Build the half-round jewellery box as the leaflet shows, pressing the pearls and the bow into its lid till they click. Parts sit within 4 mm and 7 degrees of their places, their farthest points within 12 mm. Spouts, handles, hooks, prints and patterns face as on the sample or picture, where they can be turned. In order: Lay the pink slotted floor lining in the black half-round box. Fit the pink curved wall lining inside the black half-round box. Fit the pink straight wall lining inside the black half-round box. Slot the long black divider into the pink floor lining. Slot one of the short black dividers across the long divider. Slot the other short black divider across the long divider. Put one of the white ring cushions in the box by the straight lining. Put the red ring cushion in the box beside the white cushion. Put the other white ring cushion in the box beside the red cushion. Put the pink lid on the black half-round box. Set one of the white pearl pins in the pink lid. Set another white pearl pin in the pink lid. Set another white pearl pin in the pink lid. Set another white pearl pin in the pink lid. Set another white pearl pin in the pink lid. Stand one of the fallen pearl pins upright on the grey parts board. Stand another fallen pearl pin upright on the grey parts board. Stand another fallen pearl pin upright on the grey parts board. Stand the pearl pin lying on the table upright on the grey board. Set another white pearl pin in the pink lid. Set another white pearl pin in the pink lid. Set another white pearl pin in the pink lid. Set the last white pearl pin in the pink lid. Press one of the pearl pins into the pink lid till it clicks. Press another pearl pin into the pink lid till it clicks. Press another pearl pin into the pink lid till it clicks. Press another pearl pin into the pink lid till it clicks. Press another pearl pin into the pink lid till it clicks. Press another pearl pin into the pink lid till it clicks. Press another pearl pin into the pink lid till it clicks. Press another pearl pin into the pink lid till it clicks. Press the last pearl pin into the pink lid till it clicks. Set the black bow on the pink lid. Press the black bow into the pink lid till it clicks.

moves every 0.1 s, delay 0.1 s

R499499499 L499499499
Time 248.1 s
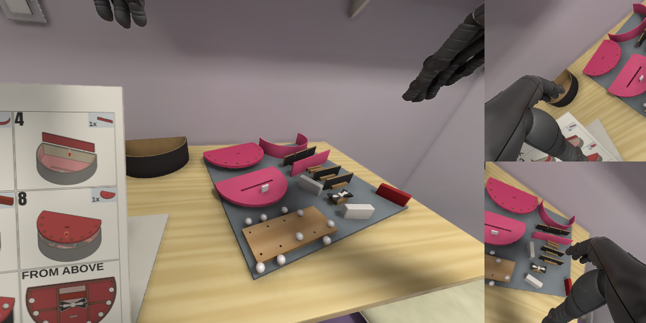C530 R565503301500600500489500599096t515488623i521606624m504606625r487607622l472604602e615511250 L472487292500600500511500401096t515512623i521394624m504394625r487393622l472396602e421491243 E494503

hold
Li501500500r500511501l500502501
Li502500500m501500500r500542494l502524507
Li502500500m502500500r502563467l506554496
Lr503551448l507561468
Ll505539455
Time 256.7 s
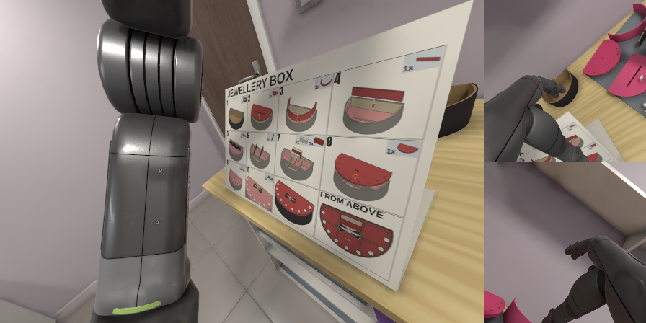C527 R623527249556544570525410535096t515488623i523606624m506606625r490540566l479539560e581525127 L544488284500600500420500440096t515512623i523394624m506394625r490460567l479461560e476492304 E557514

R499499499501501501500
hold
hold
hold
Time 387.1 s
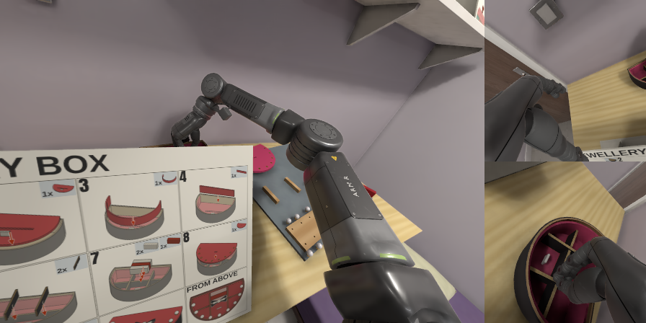C536 R470581361508599505414510450000t516545623i524549625m507546622r490542557l478541552e549538330 L429495285500600500561500421096t515512623i523394624m506394625r490460567l479461560e413499216 E462522

R502493499
R501484499t502522491i496488495m498493497e496491498
R500476499t502522490m498492496e494487497
R500473498t502523489i496487494
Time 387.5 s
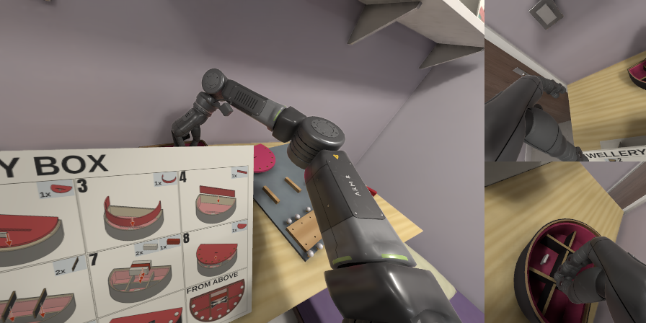C536 R471576360509599505414510450000t516545623i523551626m507547624r490543556l478542551e548534329 L430494284500600500561500421096t515512623i523394624m506394625r490460567l479461560e414498215 E462522

R501477498t501516493i498489496m498494497
R500482498t501517492i498488495m498494496l501500501
R500489498t502519492m499493496r500500501
R500494499t503523488i496486493m499490494
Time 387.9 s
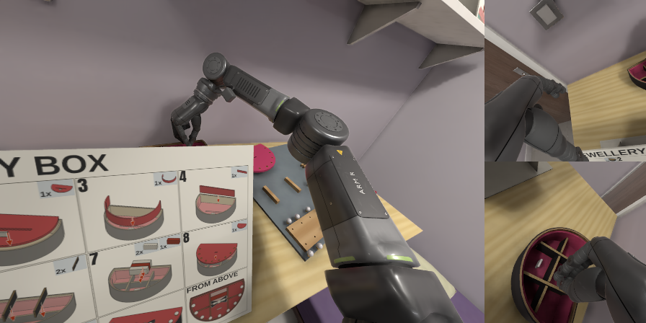C536 R471569360509599505414510450000t515546623i524550626m505547623r490543557l478542552e547532328 L430494284500600500561500421096t515512623i523394624m506394625r490460567l479461560e414498215 E462522

R500497499t503522489i496487494m500491495r500500499l500500499
Rt499509496i498494498m499498499r499501498l500501498
Rt498501499i498498499m499502501
Rt498497500i500499500m500503502
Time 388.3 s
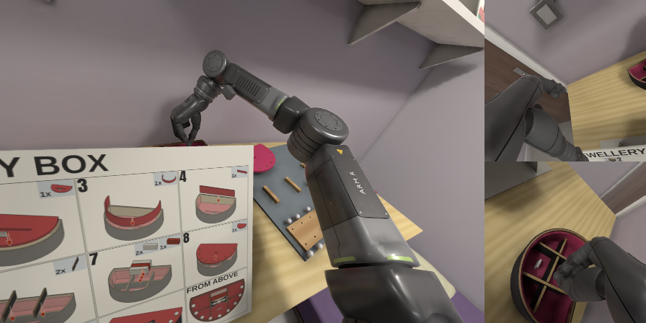C536 R471568360509599505414510450000t516547623i525551626m505547624r490543556l478542551e547531328 L430494284500600500561500421096t515512623i523394624m506394625r490460567l479461560e414498215 E462522

Rt499498499r500499502l501499502
Rm499502501
Rt498492502i500508502m499499498
Rt498475504i500527503m498492484r500500502l500499501
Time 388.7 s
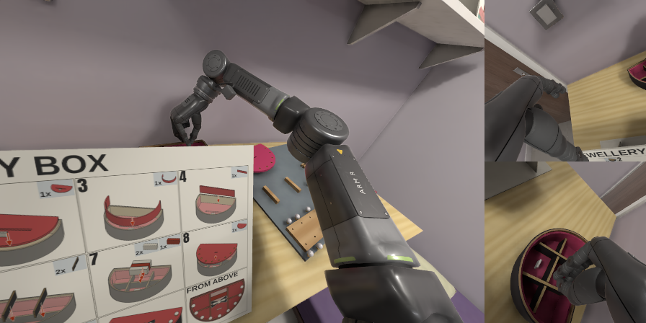C536 R471568360509599505414510450000t516543622i525553626m505547624r490542558l479541552e547531328 L430494284500600500561500421096t515512623i523394624m506394625r490460567l479461560e414498215 E462522

Rt498464504i496544500m499492465r500500503l501499502
Rt497455499i494543496m499499458r500498506l501499504
Rt500467497i494528496r500499504l500499503
Rt502481497i497516496m501505486l501498503
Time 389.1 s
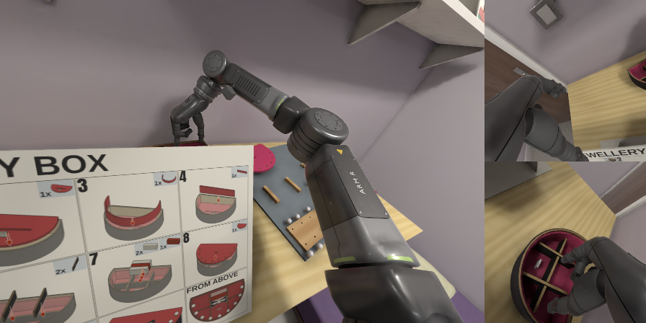C536 R471568360509599505414510450050t513502626i521593628m504541583r490541562l479540555e547532328 L430494284500600500561500421096t515512623i523394624m506394625r490460567l479461560e414498215 E462522

Rt501490498i498510497m501502496r500500502l500499503
Ri497506498m501501497r500500502
Rt500497499i497504498r500500502
R502499499500501500500t500508501i497495501m501500499r500499502l500500501
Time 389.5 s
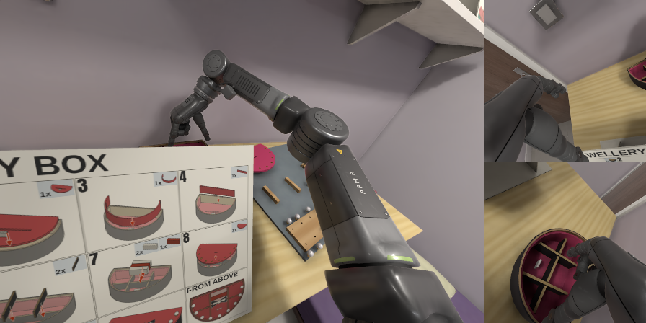C536 R471568360509599505414510450072t514488623i517605624m505545575r490541565l479539558e547532328 L430494284500600500561500421096t515512623i523394624m506394625r490460567l479461560e414498215 E462522

R508499498501503501500t501513502i499489502
R516499497502505501500t500513502i499487502m501499500
R526498496503507502500t500512502i500486502m501499499r500500499
R537498496504510503500t500499500i500501500m500499500r500501500
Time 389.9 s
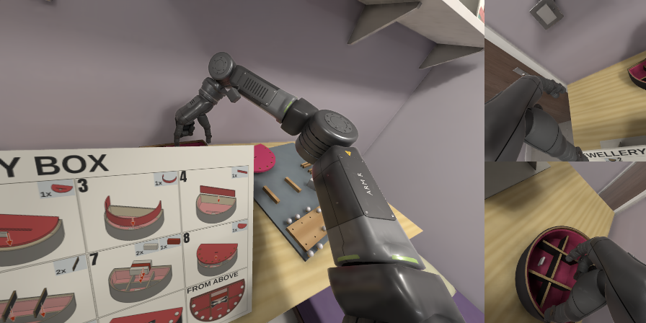C536 R475568360508599507412510455053t515500625i515593626m506544575r490540566l478539559e552532329 L430494284500600500561500421096t515512623i523394624m506394625r490460567l479461560e414498215 E462522

R547499495505514504500t500500499i500499499r500501500e562502492
R554499494506516504500i500502499r500500501e567505485
R557499493507517503500t500502499i500499499e566509480
R557500494507517503500t500508500i500493500m500500499r500499500e561516477
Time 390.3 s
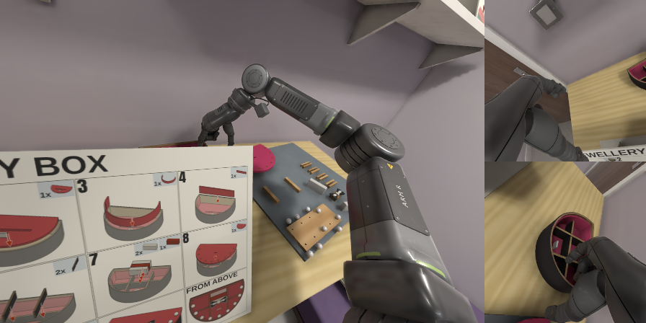C536 R494569359505599513404508474051t515502624i515591626m506543575r490541566l478539559e576533325 L429494284500600500561500421096t515512623i523394624m506394625r490460567l479461560e413498215 E462522

R557499494507517503500t502530498i502470498m500500497r500500497l501501498e557519473
R557500494507517502500t500501500i500499500m501500500r500500499l501500500
R558499493507517501500m500500501
R558500493507517500500i499516500r500500501
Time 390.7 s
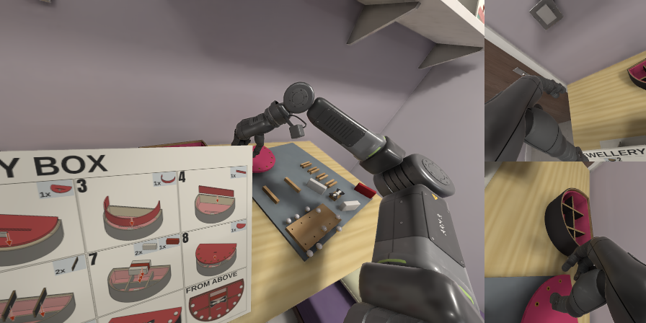C536 R518569358505597522400505499030t516516625i516578626m506543573r490540565l479539558e601541315 L429494284500600500561500421096t515512623i523394624m506394625r490460567l479461560e413498215 E462522

R557500494508517500500r500500501l500500501
R557501494508517500500
R557501494508517499500t500499500
R557501494507517499500e521531466
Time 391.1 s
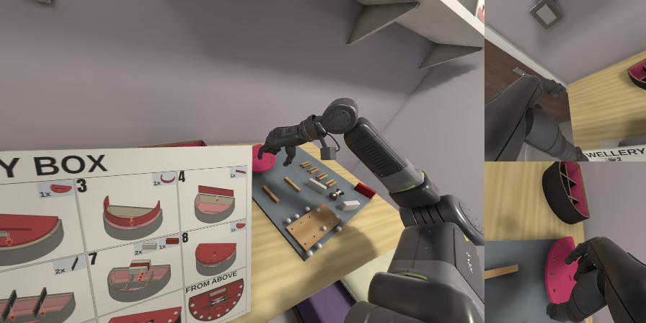C536 R542570356510595531403503523046t515505624i515589626m506543574r490540566l479539560e617553301 L429494285500600500561500421096t515512623i523394624m506394625r490460567l479461560e413498215 E462522

R556502494507517498500e517532467
R556502495507517498500e513530468
R555501495507517497500e511527468
R551501495507516497500e509523469
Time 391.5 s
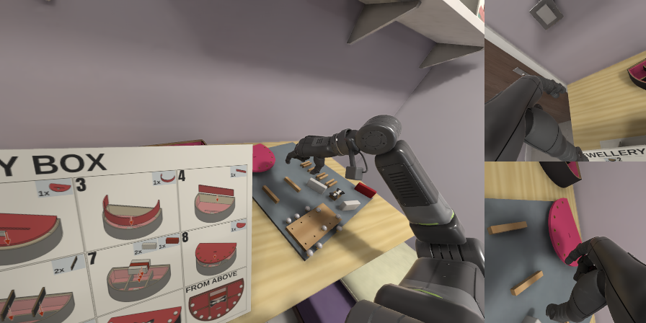C536 R565571355520591537411501546047t515504624i515589626m506543574r490540566l479539560e625566286 L429494284500600500561500421096t515512623i523394624m506394625r490460567l479461560e413498215 E462522

R544502495506514497500e506518474
R534503496504511497500e504514480
R521504498502507498500
R511504499
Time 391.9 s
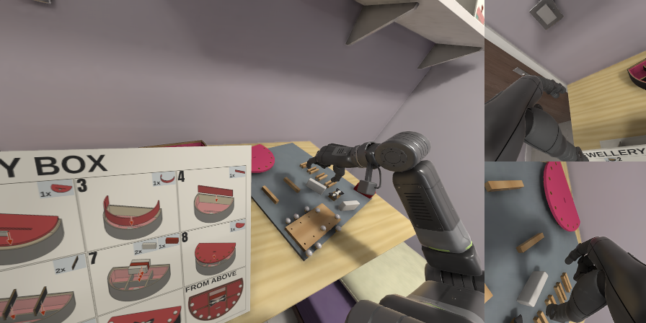C536 R582572354530587539421500561047t515504624i515589626m506543574r490540566l479539560e627575276 L429494285500600500561500421096t515512623i523394624m506394625r490460567l479461560e412499216 E462522

R504502498501501499500
hold
hold
hold
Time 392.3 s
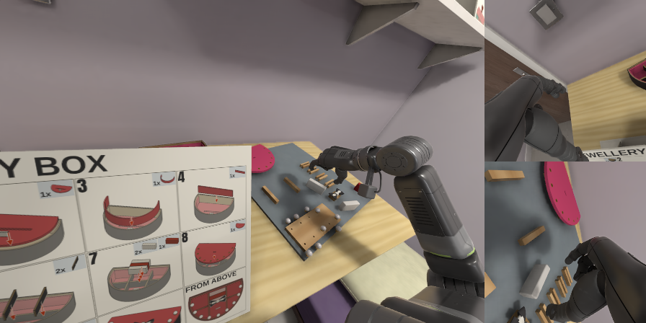C536 R584573354532586539422500563047t515504624i515589626m506543574r490540566l479539560e627576274 L429495285500600500561500421096t515512623i523394624m506394625r490460567l479461560e413499215 E462522

R500503500
R501508500500499500500
R501514500
R501517499500498500500
R501517499e500509490
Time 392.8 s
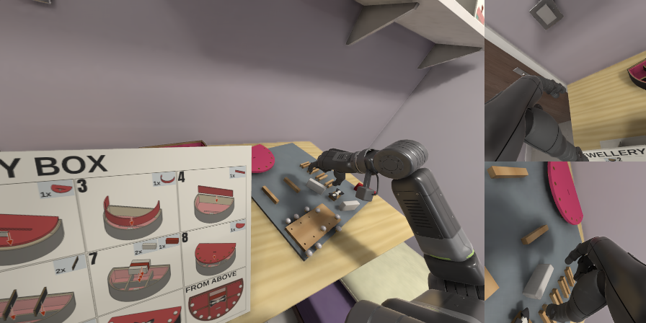C536 R584577354531587539422500562047t515504624i515589626m506543574r490540566l479539560e628577272 L429495285500600500561500421096t515512623i523394624m506394625r490460567l479461560e413499215 E462522

R500515499e499508493
R500511500
R500507499
R500504498
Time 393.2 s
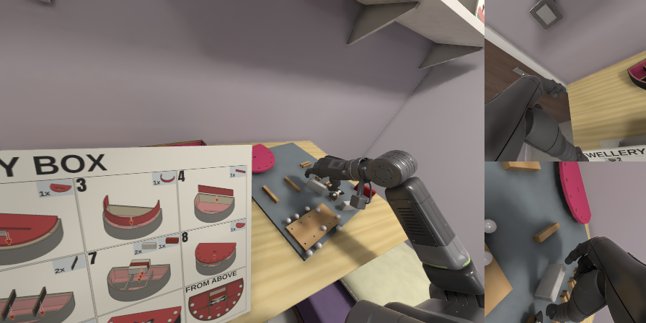C536 R585583354531586540421500561047t515504624i515589626m506543574r490540566l479539560e628579268 L429494285500600500561500421096t515512623i523394624m506394625r490460567l479461560e413498215 E462522

hold
hold
hold
Rt500505500i500496500
hold
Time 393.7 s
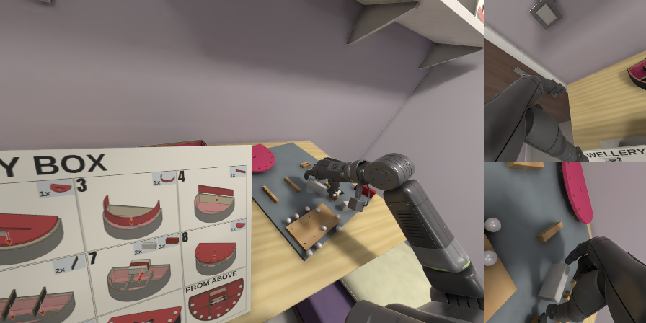C536 R585585354531587540421500561047t515504624i515589626m506543574r490540566l479539560e628580267 L429494285500600500561500421096t515512623i523394624m506394625r490460567l479461560e413498215 E462522

Rt500505500i500496500
Rt500504500i500496500
Rt500504500i500495500
Rt500501500i500498500
Rt500506500i500495500m500500498r500500498l500500498
Rt500507500i500494500m500500497r500500497
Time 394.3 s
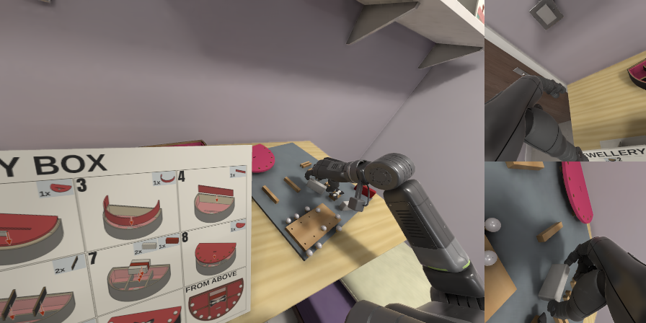C536 R585585354531587540421500561039t515509624i515584626m506543574r490540566l479539560e628580267 L429494285500600500561500421096t515512623i523394624m506394625r490460567l479461560e413498215 E462522

Rt500508500i500493500m500500497l501500497
Ri501493500m500500497r500500497l501501497
Ri501493500m500500497r500500497
Rt501507499m500500497r500500497l500500498
Ri500493499m500500497r500500497l500500498
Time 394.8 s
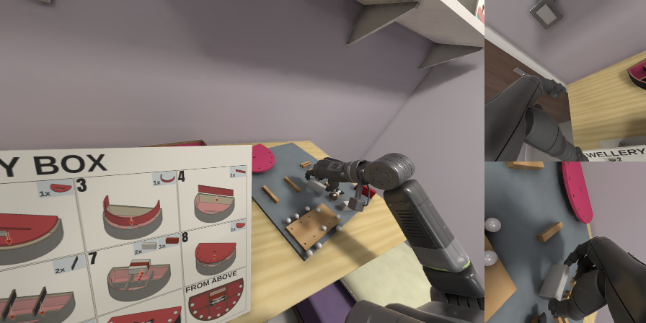C536 R585585354531587540421500561037t515511625i515582626m506544570r490540562l479540556e628580267 L429494285500600500561500421096t515512623i523394624m506394625r490460567l479461560e413498215 E462522

R500498499
R500494499m500500497r500501498l500501498
R500488499
R500483499
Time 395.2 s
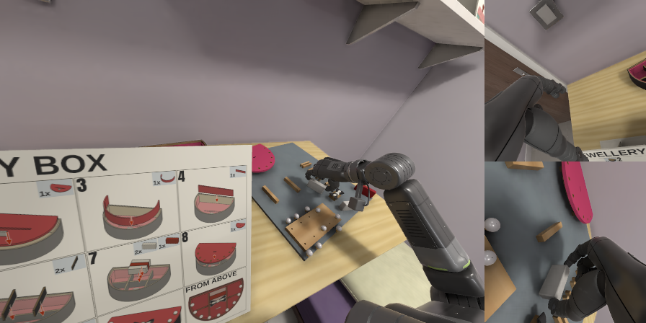C536 R585584354531587540421500561035t515512624i515581625m506544567r490540559l479540553e628579268 L429494285500600500561500421096t515512623i523394624m506394625r490460567l479461560e413498215 E462522

R499479499t500508500i501492500m500501499r499501499l500501499
R497470499e498491518
R492464499500498500500e497487523
R475468501500493500500e496483527
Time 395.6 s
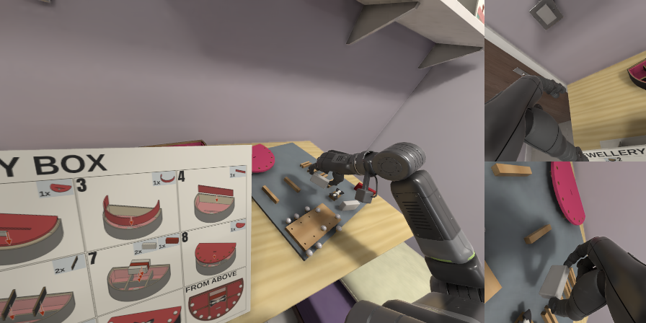C536 R584576354531587540421500561034t515513624i515580625m506544565r490541558l478541552e628576272 L429494285500600500561500421096t515512623i523394624m506394625r490460567l479461560e413498215 E462522

R459478502500488500500e495480528
R448488502500485500500e493480528
R445494503500485500500e492481527
R443496503500484500500
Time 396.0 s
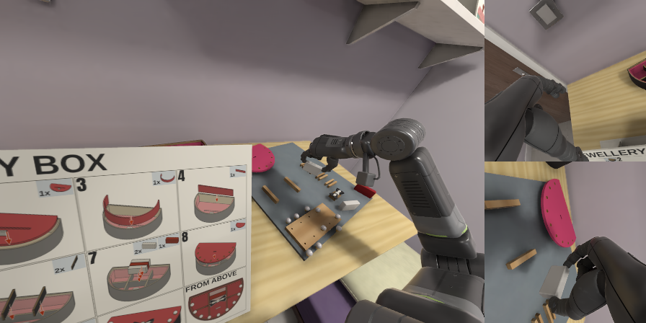C536 R567566356524587544412500547032t515514624i515579626m506545565r490542558l478541552e625566286 L429494285500600500561500421096t515512623i523394624m506394625r490460567l479461560e413498215 E462522

R444497502500484500500
R443496503500484501500t500508499i500493499r500501499
R444496503500484501500
R444497503500484501500
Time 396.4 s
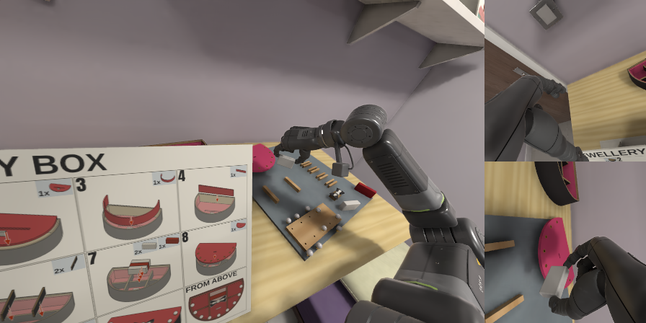C536 R546565357515587547404501529032t515515624i515578625m506545565r490542558l478541552e621559295 L429494284500600500561500421096t515512623i523394624m506394625r490460567l479461560e413498215 E462522

R444497503501484501500
R443498503501484501500
R444498503501484500500e472475526
R444499503500484500500e468474526
